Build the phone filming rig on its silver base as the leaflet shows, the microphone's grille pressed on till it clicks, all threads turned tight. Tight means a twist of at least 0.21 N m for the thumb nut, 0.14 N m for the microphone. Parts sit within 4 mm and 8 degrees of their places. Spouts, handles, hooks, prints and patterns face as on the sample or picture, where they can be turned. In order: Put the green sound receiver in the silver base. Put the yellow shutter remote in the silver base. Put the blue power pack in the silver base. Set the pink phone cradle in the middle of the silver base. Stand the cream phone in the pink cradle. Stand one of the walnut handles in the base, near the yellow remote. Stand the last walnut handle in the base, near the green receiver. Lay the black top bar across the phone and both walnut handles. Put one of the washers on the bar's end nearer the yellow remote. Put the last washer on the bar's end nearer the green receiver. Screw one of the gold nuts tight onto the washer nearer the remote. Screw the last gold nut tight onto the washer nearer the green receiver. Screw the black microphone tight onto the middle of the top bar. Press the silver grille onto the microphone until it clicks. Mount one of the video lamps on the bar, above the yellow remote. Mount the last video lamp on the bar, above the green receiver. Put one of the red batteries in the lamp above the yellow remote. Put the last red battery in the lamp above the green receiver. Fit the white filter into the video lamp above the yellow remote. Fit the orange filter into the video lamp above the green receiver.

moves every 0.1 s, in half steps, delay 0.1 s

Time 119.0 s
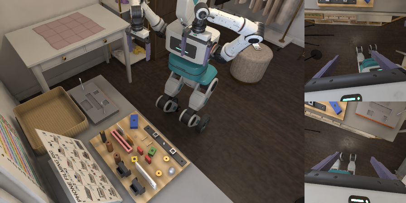C548 R478696517500600500423500564128e472642591 L554680486500600500423500564128e624641487

hold
R500496500 L500496500
R500488500e500488500 L500488500e500488500
R500478500e500476500 L500478500e500476500
R500468500e500466500 L500468500e500466500
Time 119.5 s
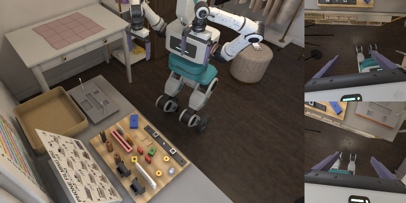C548 R478693517500600500423500564128e472639591 L554677486500600500423500564128e624638487

R500458500e500462500 L500458500e499460501
R500448500e503458497 L500448500e496456501
R500452500e501458499 L500452500e499458501
R500458500e500458500 L500458500e500460500
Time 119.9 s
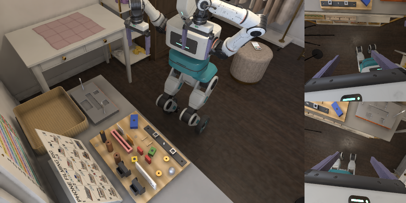C548 R478682517500600500423500564128e473630591 L554667486500600500423500564128e623629487

R500460500e500460500 L500460500e500460500
R500462500e500460500 L500462500e500460500
R500462500e500460500 L500462500e500460500
R500462500e499460501 L500462500e501460499
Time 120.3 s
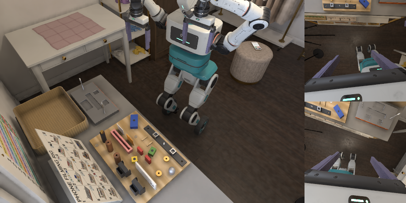C548 R478674517500600500423500564128e473621591 L554658486500600500423500564128e623620487

R500460500e500460500 L500460500e501460499
R500460500e500460500 L500460500e500460500
R500460500e500460500 L500458500e500460500
R500460500e500460500 L500460500e500460500
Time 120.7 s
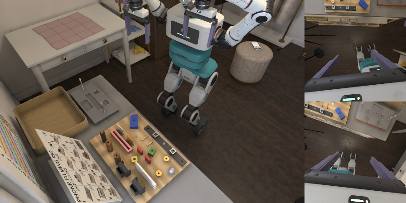C548 R478666517500600500423500564128e473615591 L554650486500600500423500564128e623614487

R500460500e500460500 L500462500e500460500
R500460500e500460500 L500462500e500460500
R500462500e500460500 L500460500e500460500
R500462500e499460501 L500462500e500460500
